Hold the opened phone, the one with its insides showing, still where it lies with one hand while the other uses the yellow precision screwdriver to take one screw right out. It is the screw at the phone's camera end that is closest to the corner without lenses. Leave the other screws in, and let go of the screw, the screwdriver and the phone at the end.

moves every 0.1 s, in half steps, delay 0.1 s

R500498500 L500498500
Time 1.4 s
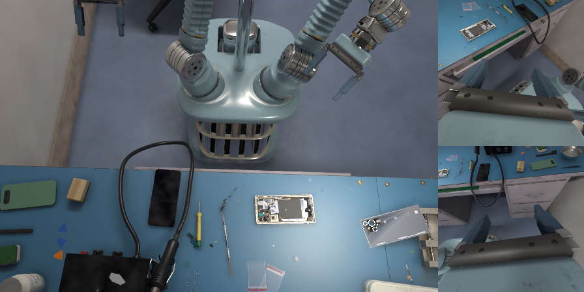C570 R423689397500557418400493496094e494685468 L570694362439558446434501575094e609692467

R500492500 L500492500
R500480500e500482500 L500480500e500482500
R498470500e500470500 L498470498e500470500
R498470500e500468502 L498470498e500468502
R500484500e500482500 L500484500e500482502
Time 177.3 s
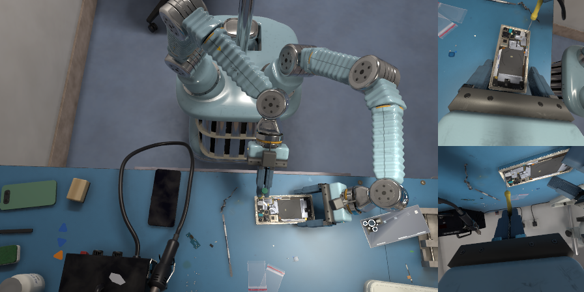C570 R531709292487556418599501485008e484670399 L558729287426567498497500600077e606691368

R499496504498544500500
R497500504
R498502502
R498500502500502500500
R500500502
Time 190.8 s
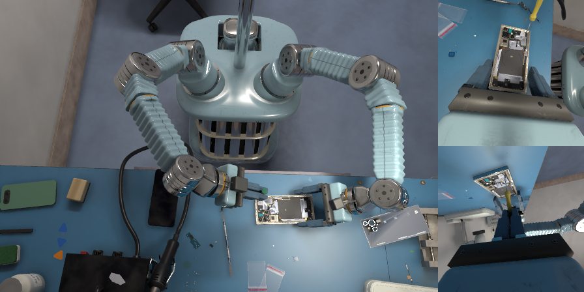C570 R532710293583555496505499600008e449691368 L558729287426567498497500600077e606691368

R500502502500480500500
hold
R500502502498496500500
hold
hold
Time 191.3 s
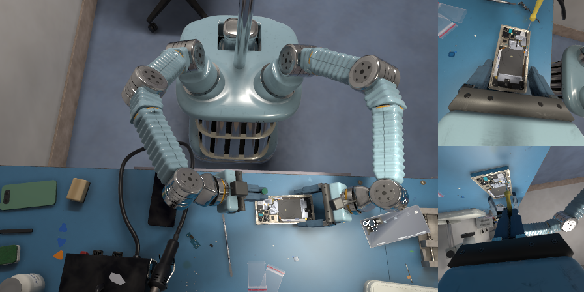C570 R532710293584555506493499600008e454697361 L558729287426567498497500600077e606691368

R500496502
R500492502500502500500
R500488502500514500500
R500490502500532500500
R498492500498554500500
R498496500498572502500
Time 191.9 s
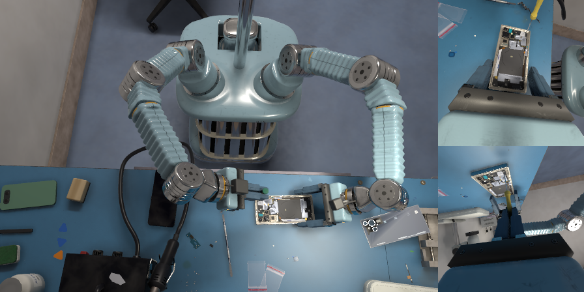C570 R533709293584555494508499600008e449690370 L558729287426567498497500600077e606691368

R496498499498582502500
R496498499500588502500
R494498499498586502500
R494494501498576500500
R496492502498566500500
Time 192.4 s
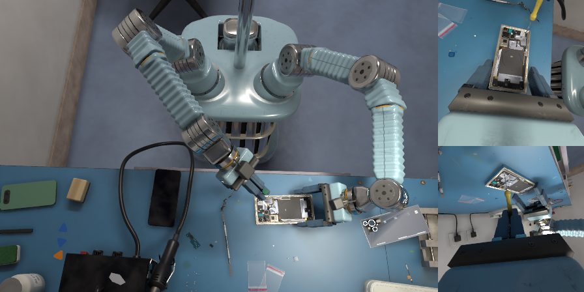C570 R532709292559556442570500571008e455673395 L558729287426567498497500600077e606691368

R496494501498564500500
R498494500498566500500
R496494501498574500500
R496492499498582502500
R496490501496586502500
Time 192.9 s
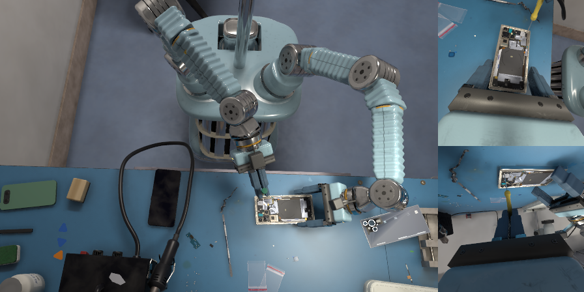C570 R531709292523556420596500528008e468669401 L558729287426567498497500600077e606691368

R496492501496586502500
R496492502496578502500e610528462
R497494504496562501500
R497496504498544500500
R498500502498522500500
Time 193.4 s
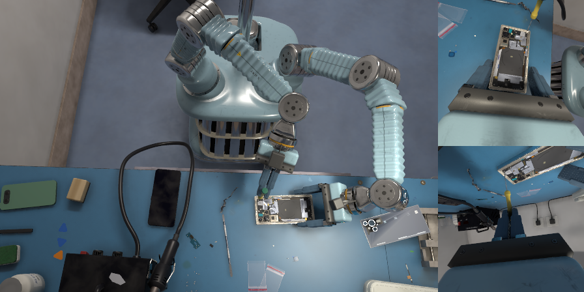C570 R530708292468555423593501462008e493673395 L558729287425567498497500600077e606691368

R498502500
R498500502
R498498502500500500500
hold
hold
R500498502
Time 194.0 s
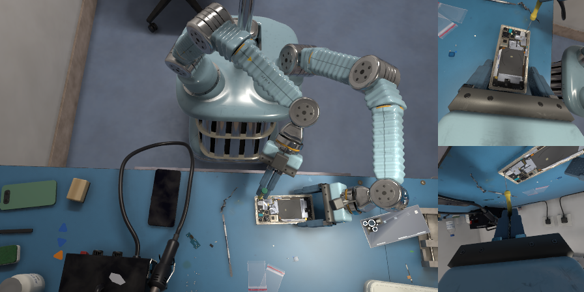C570 R530709292461554426588501453008e498675393 L558729287425567498497500600077e606691368

hold
R500496502
R498492502
R498494502
hold
R498500502
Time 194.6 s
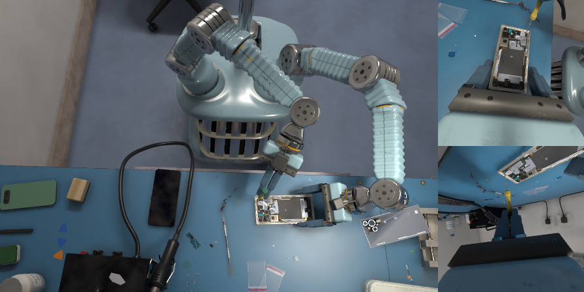C570 R531709292461554426588501453008e498675393 L558729287425567498497500600077e606691368

hold
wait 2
R498498502
R498500502
R498500502
R498500502
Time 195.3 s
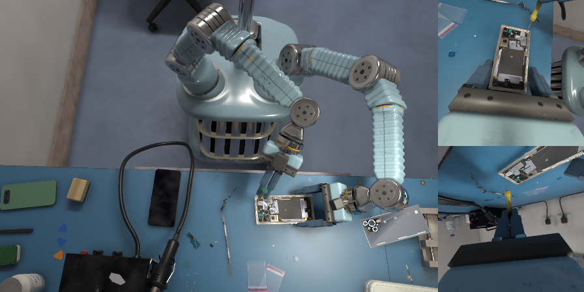C570 R530709292461554426589501453008e498675393 L558729287425567498497500600077e606691368

R498502502
hold
R498504500500494500500
R498504500500486500500
R498504500502476500500
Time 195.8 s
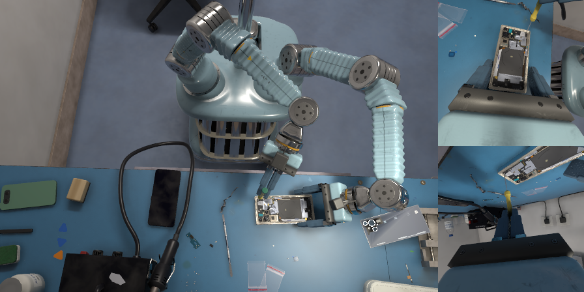C570 R531709292464553423590500457008e496674394 L558729287425567498497500600077e606691368

R498504500502470500500
R498504500502468500500
R498504502502468500500
R498504502502466502500
R498504502502466502500
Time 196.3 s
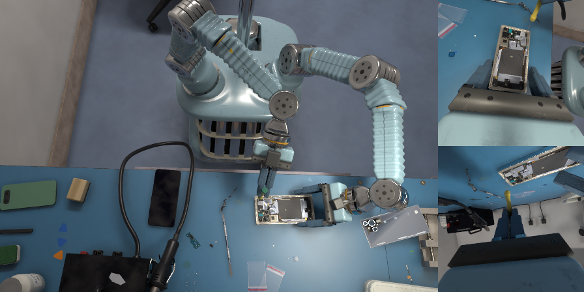C570 R531709292486553416599500484008e484670399 L558729287425567498497500600077e606691368

R498504500504466499500
R498504500504466499500
R498504500502466502500
R500504502502466502500
R498504502502466500500
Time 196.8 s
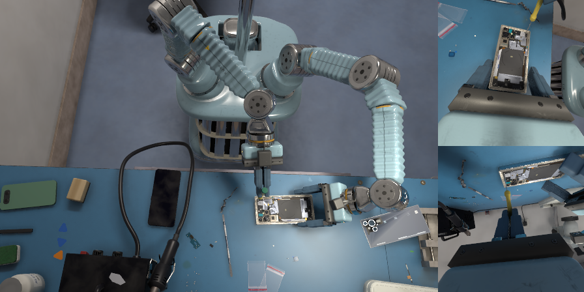C570 R531709292509554416599501510008e474669401 L558729287425567498497500600077e606691368

R498504502502466500500
R498506502502466502500
R500506502502466502500
R500506502502466502500
R500506500502466502500
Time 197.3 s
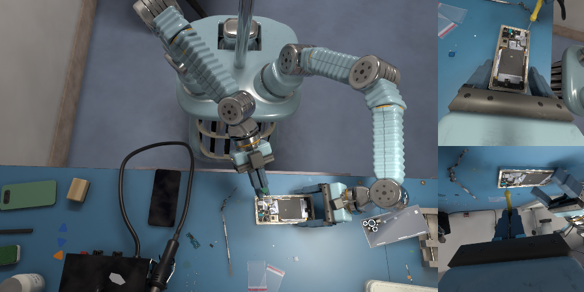C570 R532709292535554423591500542008e463669401 L558729287425567498497500600077e606691368

R498506500502466502500
R498506500502468502500
R498506500502468502500
R500506500502466502500
R500504500500466502500
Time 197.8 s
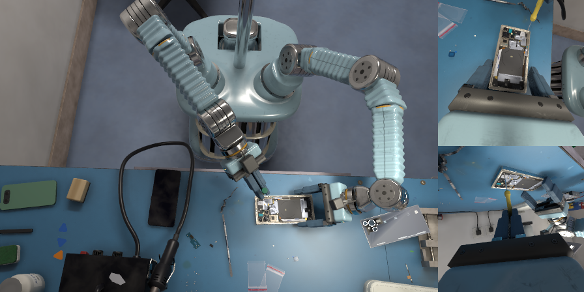C570 R532710292553554435577500564008e456672397 L558729287425567498497500600077e606691368

R500504502500466500500
R500504502500466500500
R500504500500464500500
R500504500500464502500
R500504502500466502500
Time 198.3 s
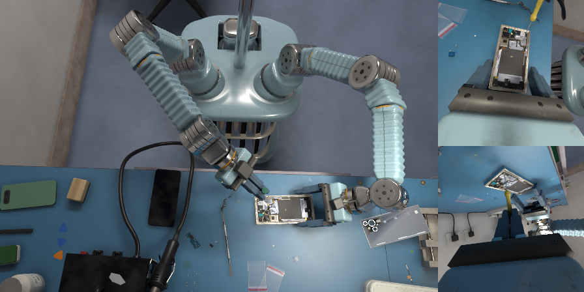C570 R532710292570554454555500584008e449677389 L558729287426567498497500600077e606691368

R500504502500466500500
R500504502500466500500
R500504500500466500500
R500504502500466500500
R500504502500466500500
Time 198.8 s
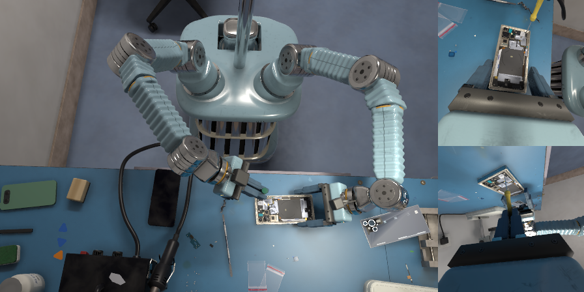C570 R532710293581554479525499597008e446686375 L558729287426567498497500600077e606691368

R502504502500466500500
R502504502500466500500
R502504502500466500500
R500504502500472500500
R500504502500478500500
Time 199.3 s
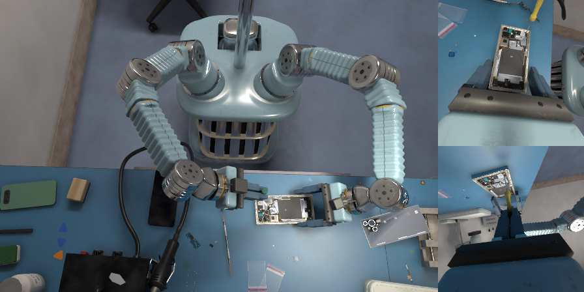C570 R532710293584554501500499600008e450694365 L558729287426567498497500600077e606691368

hold
hold
hold
R502498502
R502492500500502500500
R502490500498516500500
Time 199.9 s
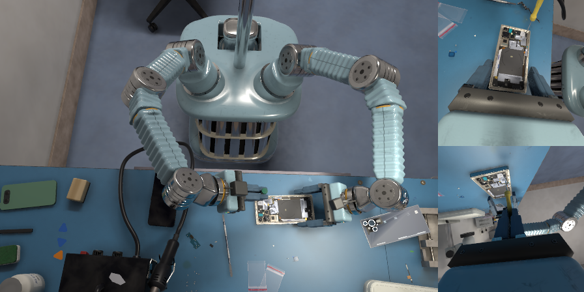C570 R532709293584554507493499600008e453697361 L558729287426567498497500600077e606691368

R498490500498532500500
R496492502498554500500
R496496501500572500500
R498498500500584502500
R496498499498586502500
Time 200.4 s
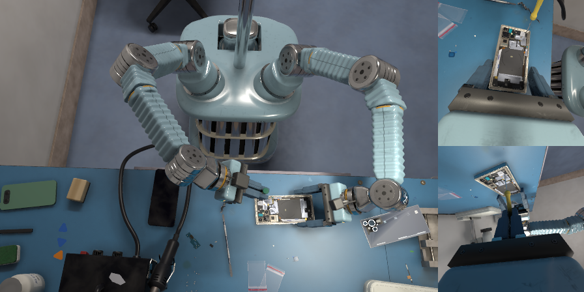C570 R533709293581555478527499596008e447686376 L558729287426567498497500600077e606691368

R494496499498584502500
R494494501498574500500
R496494501498566500500
R496494501498562500500
R496494501498562500500
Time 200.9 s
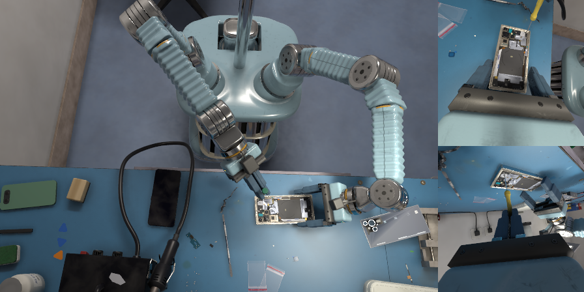C570 R532709292546555430584500555008e460670399 L558729287426567498497500600077e606691368

R496494501498570500500
R496494499498578502500
R496490499496584502500
R494490501496586502500
R496492502496580502500
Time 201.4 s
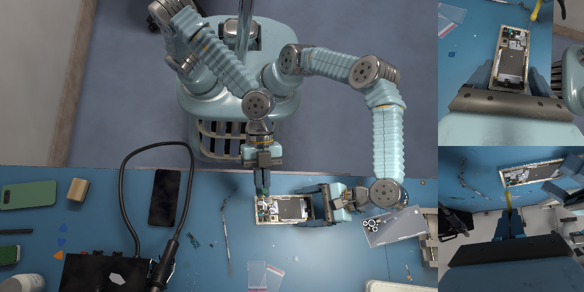C570 R531709292501555417600500502008e477669400 L558729287426567498497500600077e606691368

R499494504498566502500
R499496504498548500500
R499498504498526500500
R498500502
R496502502
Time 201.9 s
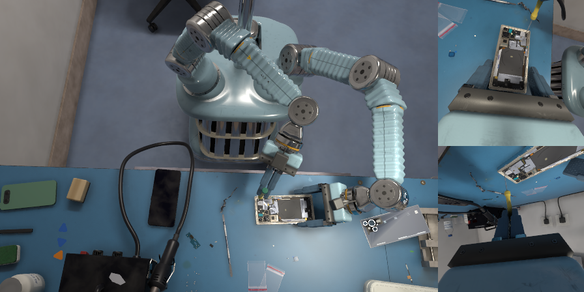C570 R531709292461554425589501454008e498674394 L558729287425567498497500600077e606691368

hold
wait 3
R498498502
R498500502
R498500502
R498502502
